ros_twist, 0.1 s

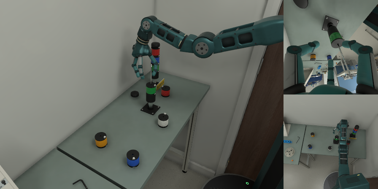R 622 -174 198, -16 35 -92, -79 52 34, 71, tips 0 -44 152, 38 22 152, -38 22 152. Camera 515 754 718, 11 -82 -56, -99 -13 -1

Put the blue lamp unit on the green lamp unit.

twist: {linear: {x: 0.029, y: -0.011, z: 0.017}, angular: {x: 0.00, y: 0.00, z: 0.00}}
gripper: {position: 0.072}
thumb: {thumb_x: 0.000, thumb_y: 0.000, thumb_z: 0.000}
index: {index_x: 0.000, index_y: 0.000, index_z: 0.000}
middle: {middle_x: 0.000, middle_y: 0.000, middle_z: 0.000}
